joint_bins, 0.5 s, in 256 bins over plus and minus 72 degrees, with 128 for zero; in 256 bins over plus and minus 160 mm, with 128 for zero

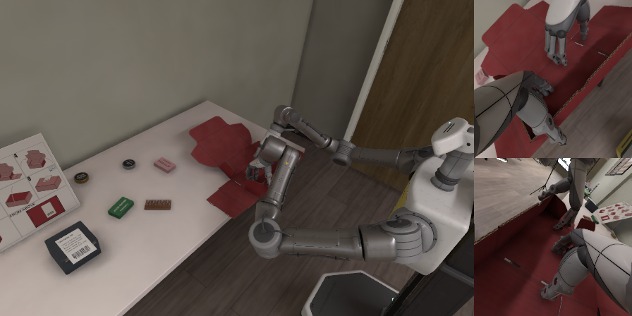R joints 55 22 -19 84 72 -98 -39, 693 -82 798, 1 1 -100, 4 100 1, 83, tips 10 1 134, 24 100 136, 7 101 135, -11 101 131. L joints 62 37 -47 110 61 -97 55, 619 76 814, -30 5 -95, -91 30 30, 96, tips 9 5 134, 25 -108 135, 6 -106 134, -11 -109 131. Torso joints 534. Base. Camera 182 1006 1748, 41 -66 -62, -81 -59 9

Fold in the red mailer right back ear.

128 130 136 129 131 132 133 189 129 118 127 128 133 127 128 130 128 128 128 128 128 128 128 129 128 128 128 241 128 129 128 128 127 128 128 126 129 128 128 128 128 128 128 128
